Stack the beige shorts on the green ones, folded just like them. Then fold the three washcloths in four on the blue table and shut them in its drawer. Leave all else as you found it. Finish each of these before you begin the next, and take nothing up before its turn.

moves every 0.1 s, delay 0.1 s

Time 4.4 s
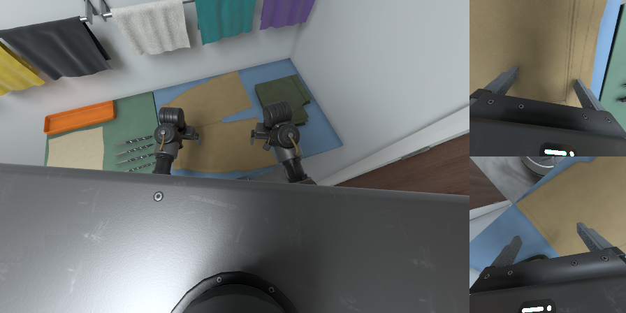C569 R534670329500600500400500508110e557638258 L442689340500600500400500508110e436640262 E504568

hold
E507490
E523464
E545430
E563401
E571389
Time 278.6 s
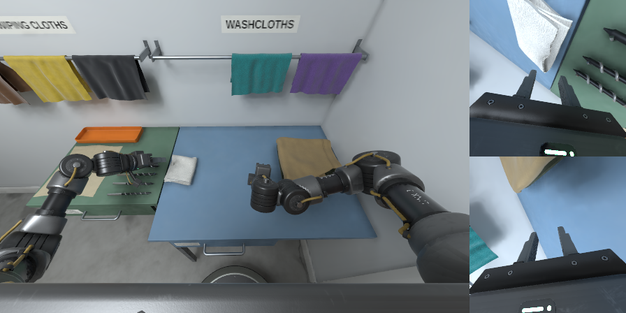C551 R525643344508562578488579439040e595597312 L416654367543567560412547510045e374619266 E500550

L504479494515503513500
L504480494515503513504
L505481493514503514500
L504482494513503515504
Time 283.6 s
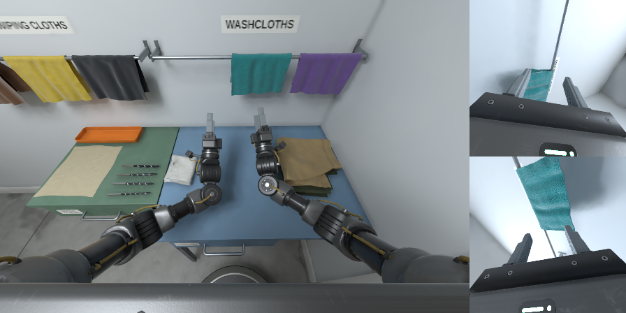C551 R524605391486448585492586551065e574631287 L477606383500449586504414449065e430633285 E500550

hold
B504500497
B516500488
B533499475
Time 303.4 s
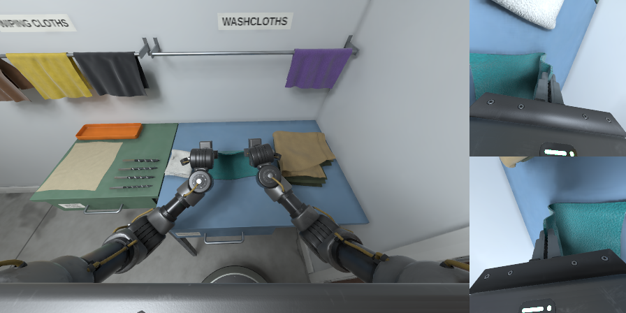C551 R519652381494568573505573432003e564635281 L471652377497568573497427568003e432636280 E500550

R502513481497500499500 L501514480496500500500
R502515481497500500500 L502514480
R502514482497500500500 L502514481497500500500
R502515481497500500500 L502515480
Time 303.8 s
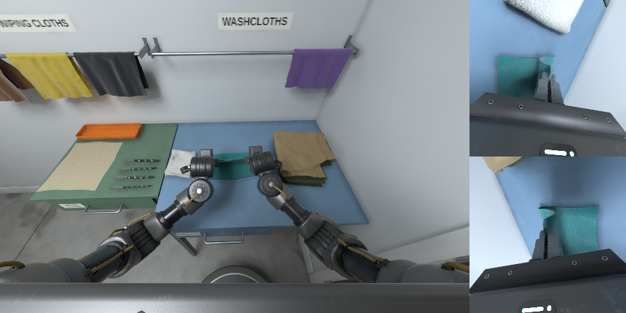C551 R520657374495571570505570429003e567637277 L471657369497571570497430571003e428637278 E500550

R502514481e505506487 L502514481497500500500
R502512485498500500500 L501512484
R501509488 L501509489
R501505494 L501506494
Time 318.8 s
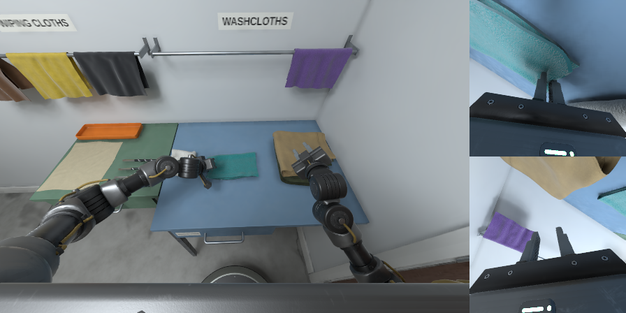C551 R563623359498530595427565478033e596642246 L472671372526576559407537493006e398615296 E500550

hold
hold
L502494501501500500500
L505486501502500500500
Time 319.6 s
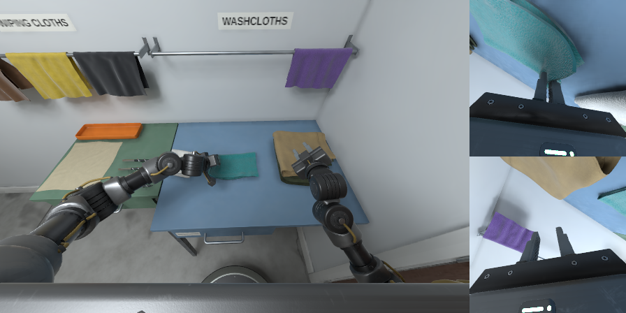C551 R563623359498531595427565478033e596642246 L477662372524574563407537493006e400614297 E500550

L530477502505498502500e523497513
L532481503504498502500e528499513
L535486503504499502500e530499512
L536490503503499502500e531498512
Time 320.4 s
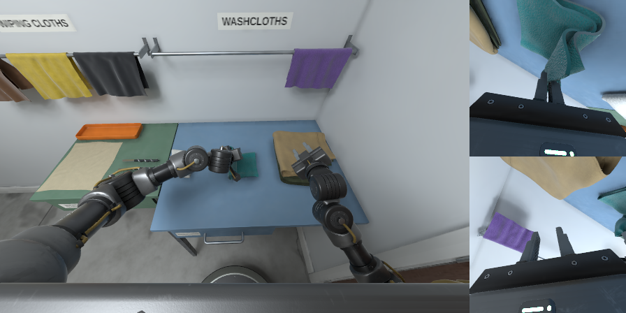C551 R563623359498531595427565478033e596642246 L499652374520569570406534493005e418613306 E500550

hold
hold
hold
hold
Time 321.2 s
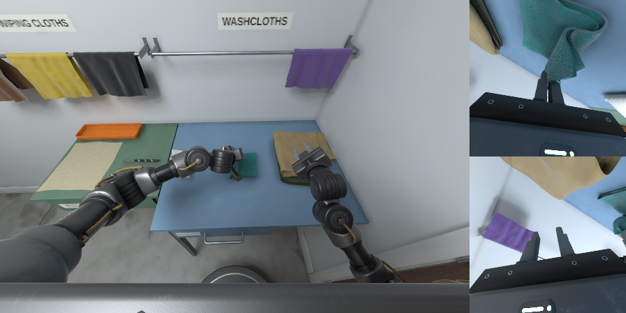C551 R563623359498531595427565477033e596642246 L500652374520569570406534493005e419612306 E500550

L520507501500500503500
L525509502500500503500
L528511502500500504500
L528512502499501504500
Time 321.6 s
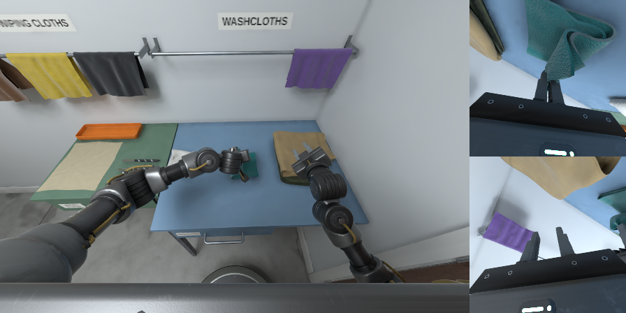C551 R563623359498531595427565478033e596642246 L507655375517569570405531493005e426612308 E500550

L527515501498501505500
L526517501496501506500
L524519500495501506500
L523518500495501506500e537494501
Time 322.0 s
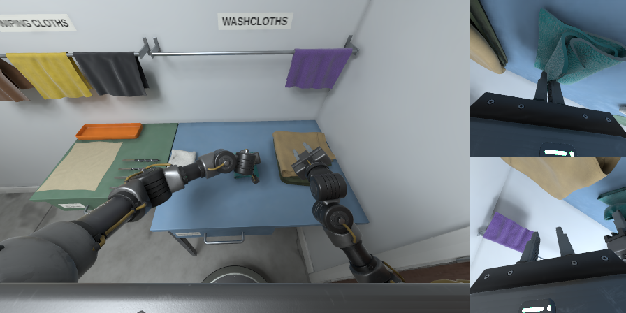C551 R563623359498531595427565478033e596642246 L517661375513573567403524493004e439611309 E500550

L518516500496501505500
L514512501498501504500
L507507500
hold
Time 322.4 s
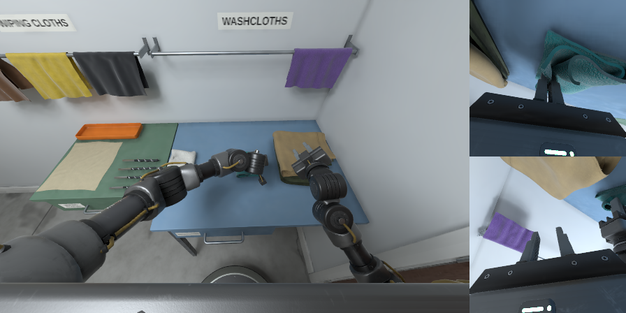C551 R563623359498531595427565478033e596642246 L524666376509576564402518493004e450609309 E500550

L500501500
hold
hold
hold
L497500500499500507500
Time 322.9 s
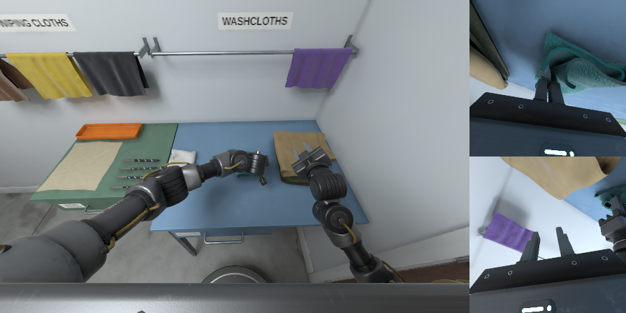C551 R563623359498531595427565478033e596642246 L524667376509576564402517493004e452609309 E500550

L494500500499500514500
L492500499499500519500
L492501499498499518500
L494500499498499512500
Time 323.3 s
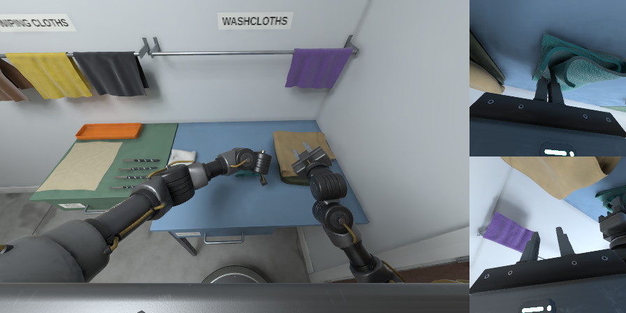C551 R563623359498531595427565478033e596642246 L522667375497577563400501494004e456607309 E500550

L496500500
L498500500500500502500
hold
hold
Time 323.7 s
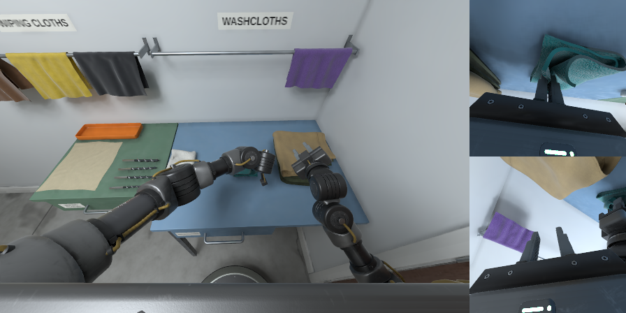C551 R563623359498531595427565478033e596642246 L521667375490578562400493493004e461605308 E500550

hold
hold
L501500500500500499510
L502500501500500498517
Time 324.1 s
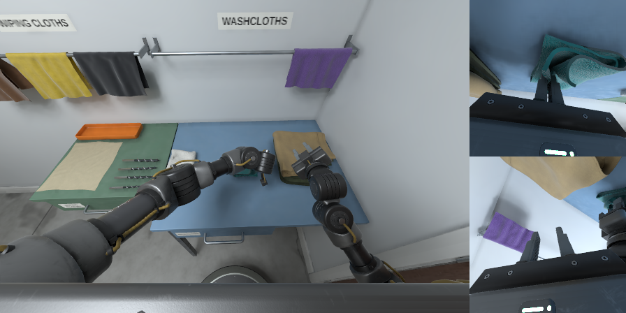C551 R563623359498531595427565478033e596642246 L521667375490578562401493493004e461605308 E500550

L504500501500500496500
L507500501501500495516
L510498500501500493500
L513496499501500491505
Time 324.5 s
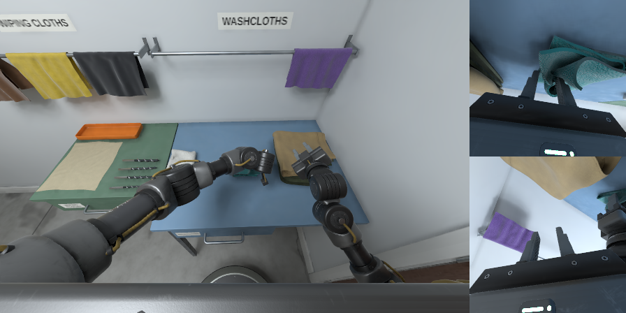C551 R563623359498531595427565478033e596642246 L523667376494578563400498493035e460606308 E500550

L512489496502500490500
L509484493503500491500
L505479490505500493500
L502479489506499496500
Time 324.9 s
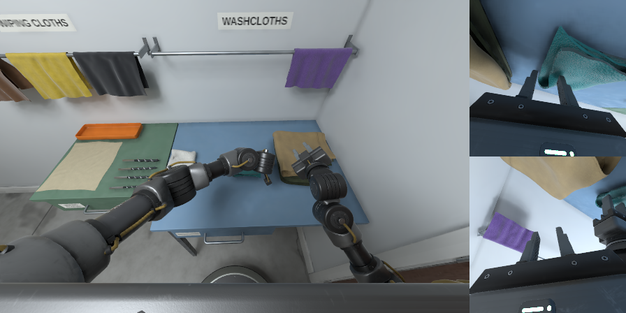C551 R563623359498531595427565477033e596642246 L527662374503576565401510493040e457607308 E500550

L501482490505499497500e490500502
L501487493504500499500
L500492497
L500497498501500500500
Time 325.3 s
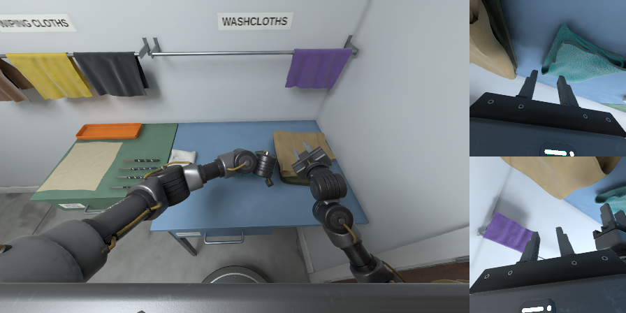C551 R563623359498530595427565478033e596642246 L527656371505572570401514493040e453608309 E500550

hold
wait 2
E506500
E524499
E553499
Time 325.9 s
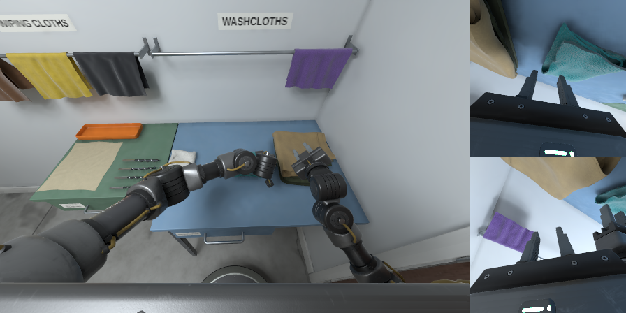C551 R563623358498531595427565478033e596642246 L528656370505571570401514493040e453608309 E500550

E586498
L500500500 E616498
E640497
E657497
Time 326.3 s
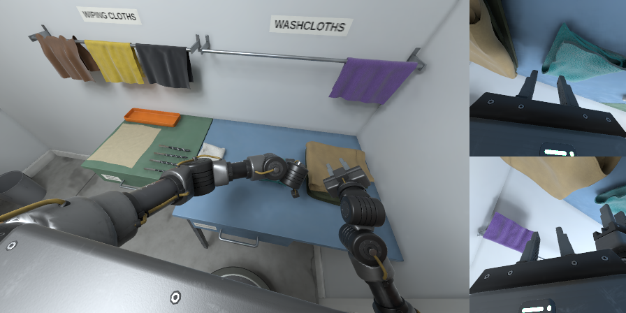C551 R597623335525531592424565499033e597642218 L567656356525571565403514522040e478608319 E517550

E665496
R500500500500500501500 E663497
E652497
E631498
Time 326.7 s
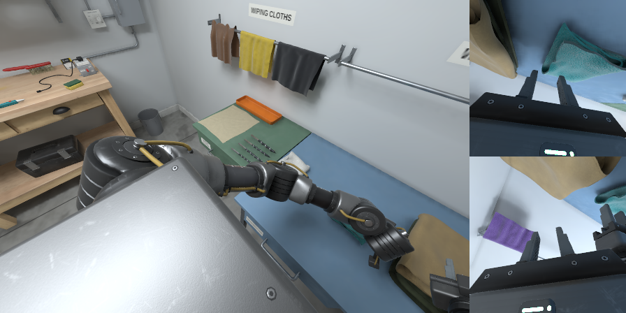C550 R642624252576531557439564547033e570642159 L631656287560571536437514577040e538608313 E555549

E603498
E569498
hold
hold
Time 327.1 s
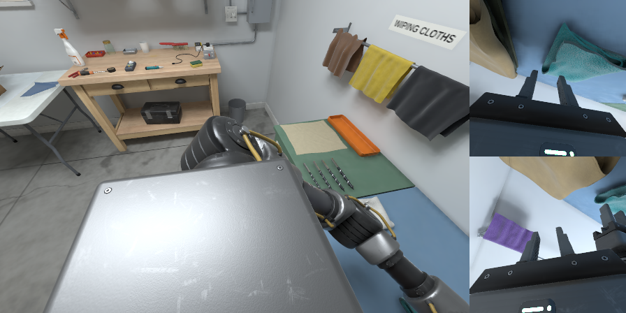C549 R637624182594531515468564570033e530642134 L644656219570571504480514597040e573609285 E583549

hold
hold
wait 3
E494501
E475501
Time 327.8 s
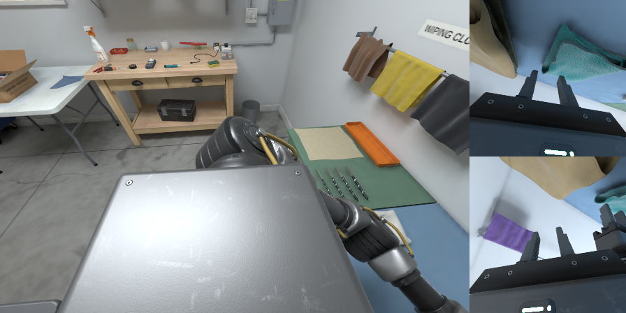C549 R634624174595531509472564572033e524642132 L643657210570571500486514598040e576609280 E586549

E447501
E414502
E384502
E359503
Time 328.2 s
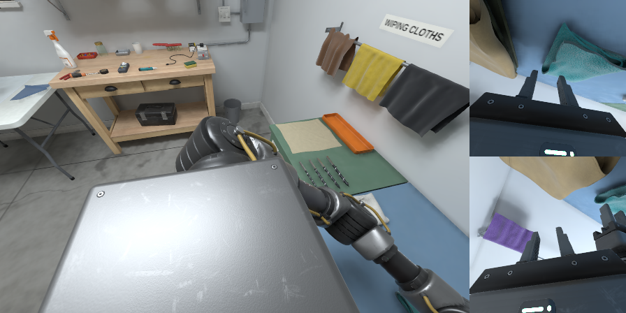C549 R641624197592531525460564566033e540642138 L644656235569571512470514594040e567609293 E576549

E343503
E336503
E337503
E349503
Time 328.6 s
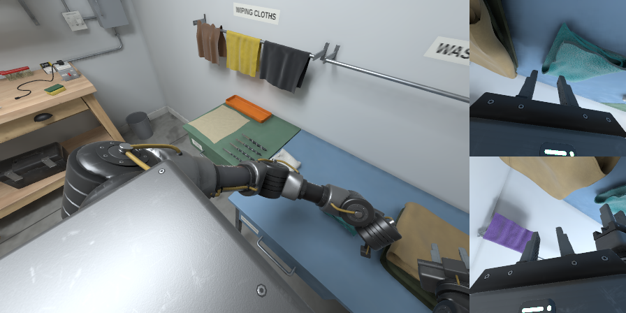C550 R633624285560531573430564531033e585642178 L614656317550571549421514560040e517608320 E541550

E369503
E397502
E431501
hold
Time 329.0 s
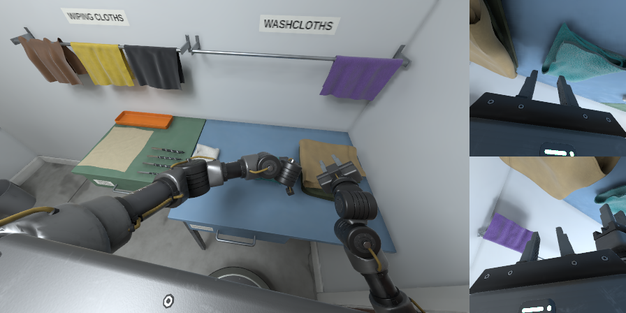C551 R579623349510531595424564487033e598642234 L545656365514571569401514506040e463608314 E507550

hold
hold
hold
hold
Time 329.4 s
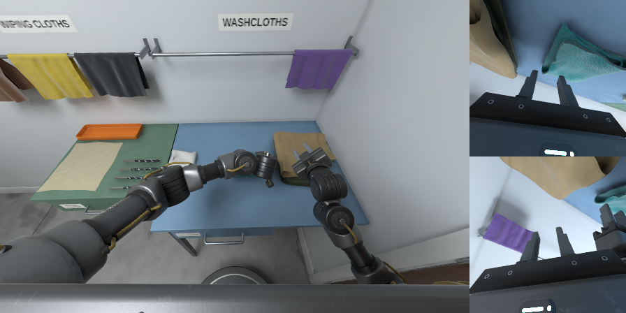C551 R563623359498531595427564477033e596642246 L527656370505571570401514493040e453608309 E500550

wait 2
R499499500501500503500 L496497500501503499500
R499498500502501507503 L492494500502507498500
R498496501502502511500 L486489500503513496500
R497495501502503515504 L484486498503517495503
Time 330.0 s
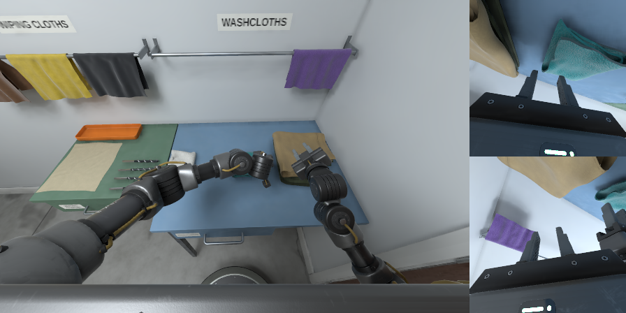C551 R562623359496529596423560479036e597641246 L525655370510570571401515499040e449608310 E500550

R497494502503503517500 L481483498503519494500
R497495502504503518500 L481483498503519494500
R498495502504503518500 L481483498503519494500e448486506
R498495501503503518500 L481483498503519494500e449484504
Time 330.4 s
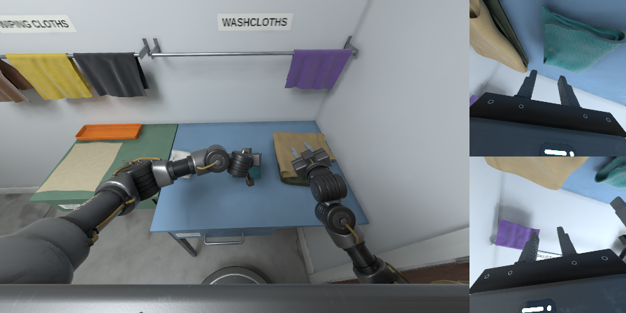C551 R561621360494524597411543484037e598641246 L519649370532566568405522522043e431606312 E500550

R497494501503502518500 L480483498502519494500e451484501
R497494502503502519503 L480483498502519493500e453486497
R497494502504502519500 L480482498502519493500
R497494502504502519504 L480482498502519493503
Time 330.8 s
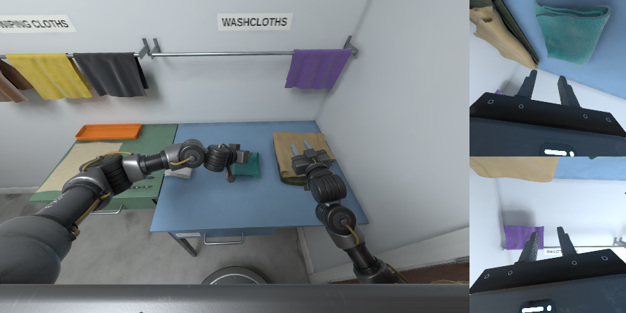C551 R561619360492519598403520488038e598641245 L511642369552560560415528545043e412600313 E500550

R497494502504501519500 L479481498502519492500
R497494502503501519500 L479482498502519492500
R497495502503501519500 L479483498501519492500
R497495501503501518500 L479482498501519493500
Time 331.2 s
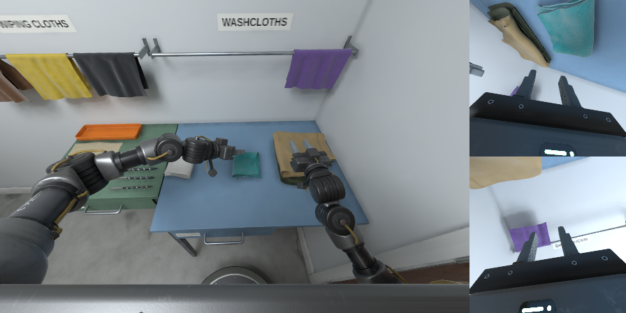C551 R559617361490512599401496491041e597642244 L504635368571553547432534565046e398596310 E500550

R498495501503501517503 L478483498500519493500
R498495501503501517500 L478483498500519493500
R498495501503500517500 L478484498499519493500
R497495502503500518500 L479483498499518493503
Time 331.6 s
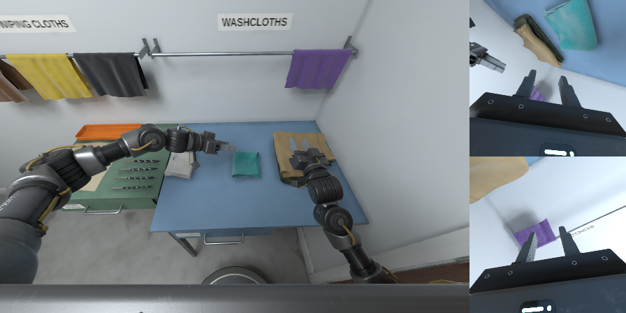C551 R558615362489506599404474491044e595643243 L496629367585546527453539579046e389591308 E500550

R498494502504500518500 L482483498499514493500
R497494503504499519500 L488484498500510494500
R497494504504497519503 L495485501505504496500e494493499
R497494505504495518500 L499487503511499498500
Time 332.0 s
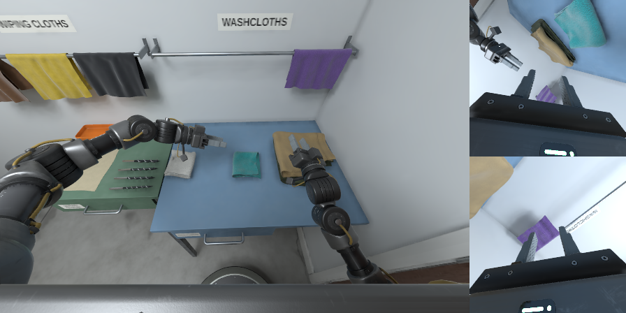C551 R557613362488498599413452489044e593643242 L489623367592538512471543586049e386586308 E500550

R498494506504494515500 L502491504515496500500
R498495506504494513500 L503493505517494501500
R498496506503494511500 L503493506518494503500
R498496506503494511500 L502494507519494504503
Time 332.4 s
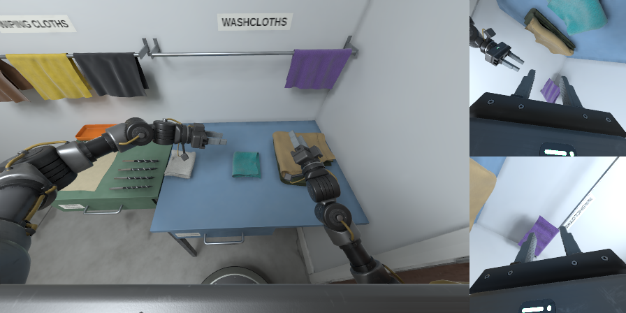C551 R556611365482490598425437480047e595642244 L490619368591535524466525591049e383586307 E500550

R499495506503495511500e508496506 L502493507519494504500
R498495506503495512503 L503494506519494504500
R498495506503495513500 L502493506519494504500
R497495506503495515500 L502492506519495504500
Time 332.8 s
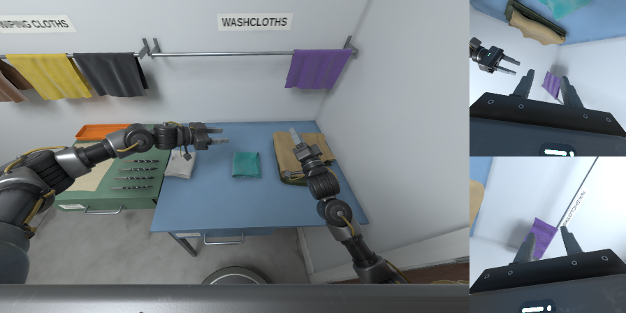C551 R556609367477483596437427473050e598641246 L491617371586532539459500591052e382588304 E500550

R498495507503495515500 L502492506519495504500
R497494507503495515500 L502491506519495504500
R498494507503494514500 L502492506519495504500
R497495506503494514500 L503491506519495504503e503507498
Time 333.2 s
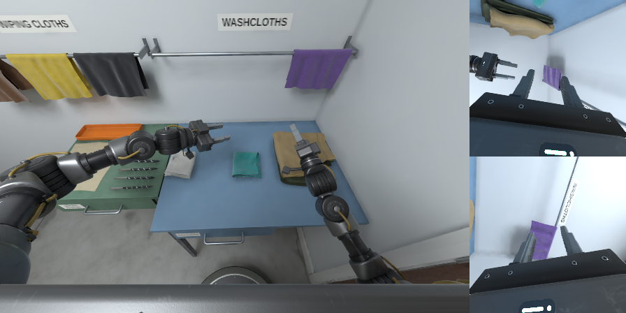C551 R555607370475475594454418466050e596641248 L491614373582525552454476585052e382591303 E500550

R498495506503495515500 L503492506519495504500
R497495506503495515503 L503491506519496505500
R498495506503495516500 L502492505519496505500
R498495506503495517500 L502492506519497505500
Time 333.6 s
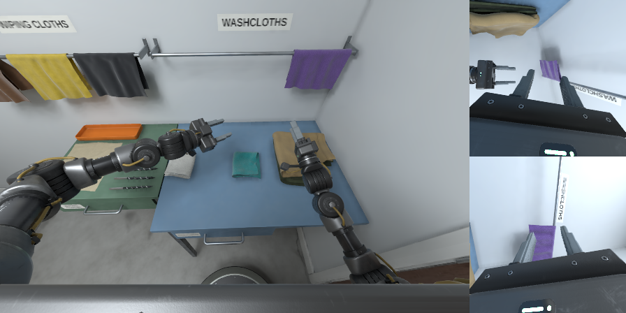C551 R554605372474466591474412460053e593642251 L492611376577516561451453574052e383594302 E500550

R498495506502496518500 L502493506519497505500
R497495506502496517500 L502492506519497505500
R497495506503496516500 L503492505518496505500
R498495506503496514500 L503491506518495506500
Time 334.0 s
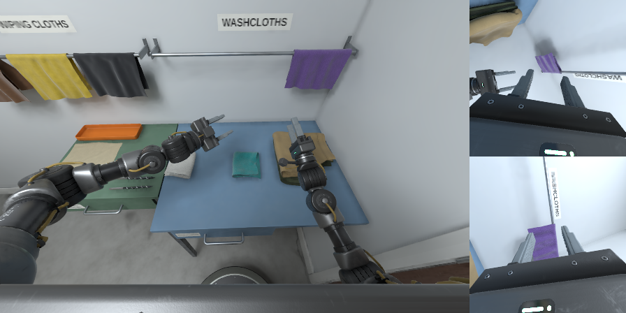C551 R553603374478458588496410456053e587643253 L493608378574505567453433558055e386598301 E500550

R498494508502497511503 L502491507518493506500
R497493510501498507500 L502491507517492506503e512509502
R495492514 L502490507516490506500
R495492517500499502500 L501487508515488506504
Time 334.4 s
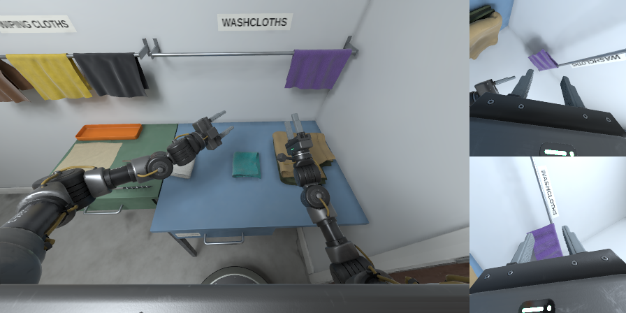C551 R552601378480453586510412454056e582644256 L494605380568495573454419537056e390602302 E500550

R495491520 L502488508514487506500
R495491520500500501500 L501487508513486506500
R495491521500500501500 L501488507512485507500
R494491520500500501503 L501488507511485507500
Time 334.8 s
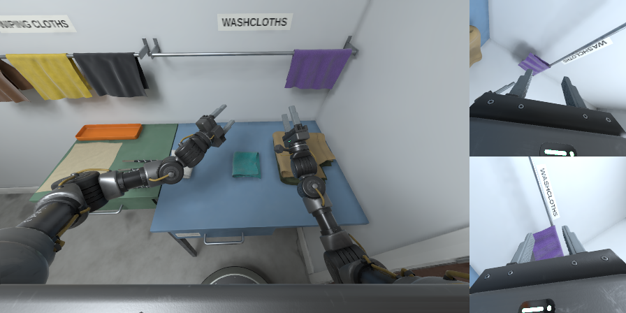C551 R550598385481452586511412454056e579642263 L495600383556486582457411514059e396606302 E500550

R495491520500500501500 L501488507511486508500
R495491519500500501504 L501488508512486508503
R495491519500499502500 L501488508512486509500
R495492519 L502488508511486509500
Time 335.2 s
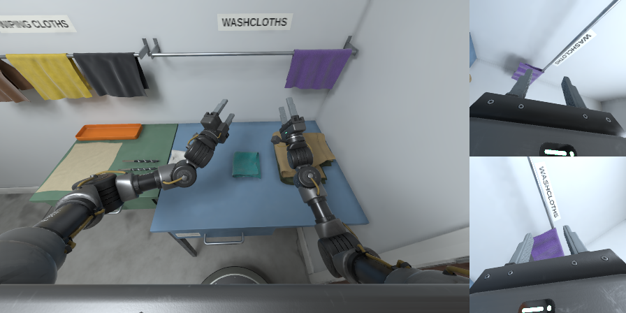C551 R548594393481452586513412453060e576639271 L495595386542478588466406493059e405610304 E500550

R495491519 L502487507511486510500
R495491519500500501500 L502488507510486510500e528501507
R494491519 L501488507510486511500
R494492519500500502503 L501487508510486511500
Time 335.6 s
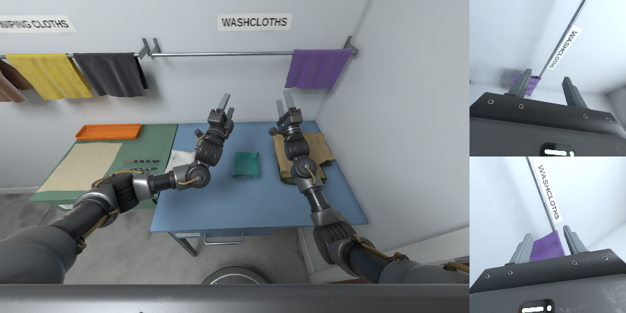C551 R546591400481451585515413453060e573636278 L496591389529471591482405475062e415612305 E500550

R495491519 L501488508509486511503
R495491519500499502504 L502488508509486511500
R495491519 L502488507508485511500
R495491519 L501488507508486511500
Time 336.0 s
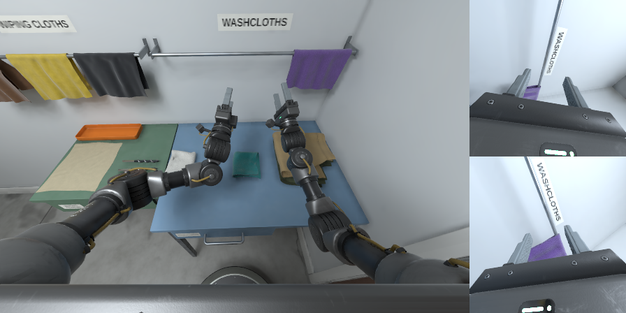C551 R544588407482451585517413453064e570632285 L496586392518463591502408462065e425612308 E500550

R496493516500500501500 L501490506506488509500
R497495511 L500492504505491507500
R498497506 L500496502
L500498500501498502500
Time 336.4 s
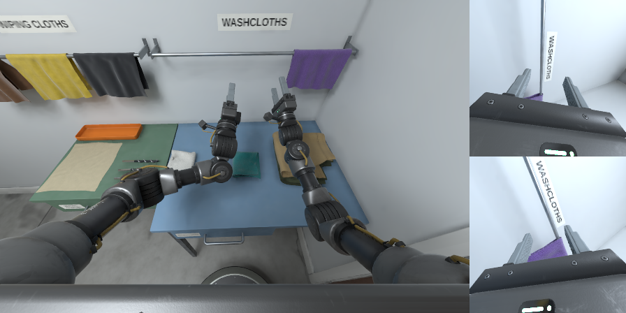C551 R543586413482450585518414453064e568628291 L496583394509457590518412456065e434611309 E500550

hold
hold
hold
B504500496
B515500483
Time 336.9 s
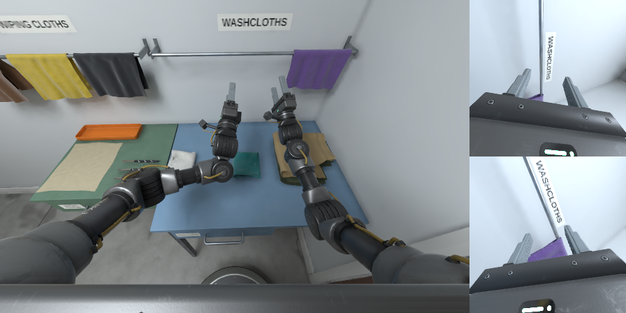C551 R543585413482450585518413453064e567628292 L496583394509457590519412456065e434611309 E500550

B530499465
R503504504 L503503505 B544498448
R505505506 B554497438
L504503505 B558497435
